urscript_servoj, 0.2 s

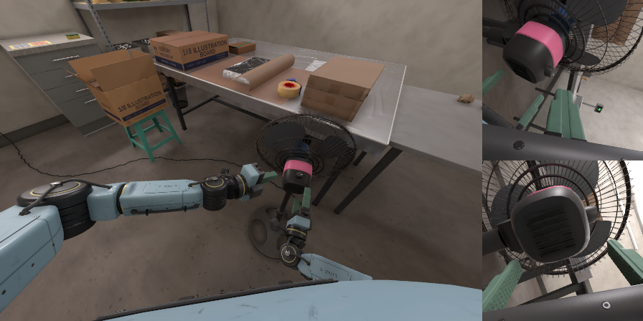R joints -1 29 -54 86 -89 -83 34, 388 -280 651, 88 -44 20, -21 2 98, 110. L joints 59 20 -97 101 -13 -19 -15, 408 -153 778, 37 -89 -27, 10 -25 96, 0. Torso joints 166. Camera 100 -10 1197, 68 -9 -73, -13 -99 0
servoj([-0.0136, 0.5049, -0.9396, 1.5078, -1.5483, -1.4468, 0.5940]) # right
rq_move(0) # right
servoj([1.0359, 0.3442, -1.6911, 1.7714, -0.2271, -0.3389, -0.2663]) # left
rq_move(255) # left
set_torso([0.166])

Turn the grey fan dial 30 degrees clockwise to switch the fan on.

servoj([-0.0578, 0.5314, -0.9086, 1.6609, -1.4249, -1.4149, 0.5687]) # right
servoj([1.0615, 0.4785, -1.7009, 1.9331, -0.2156, -0.3608, -0.2739]) # left
